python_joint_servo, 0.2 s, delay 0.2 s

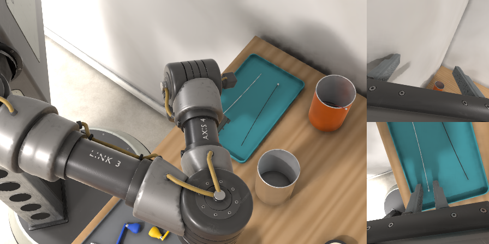R joints 81 40 -96 132 -72 -30 -38, 442 -187 21, 30 21 -93, 56 -83 0, 22. L joints 166 3 -143 144 -24 -59 13, 497 63 449, 91 -42 -7, -42 -91 4, 110. Torso joints 755. Camera 337 -690 993, 4 47 -88, 98 -20 -7
right.servo_j([1.422, 0.700, -1.672, 2.300, -1.264, -0.525, -0.656])
right.gripper.move(0.022)
left.servo_j([2.896, 0.048, -2.493, 2.509, -0.411, -1.036, 0.223])
left.gripper.move(0.110)
torso.move(0.755)

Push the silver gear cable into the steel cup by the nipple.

right.servo_j([1.443, 0.701, -1.712, 2.295, -1.227, -0.527, -0.667])
left.servo_j([2.896, 0.051, -2.491, 2.506, -0.411, -1.032, 0.219])
torso.move(0.754)
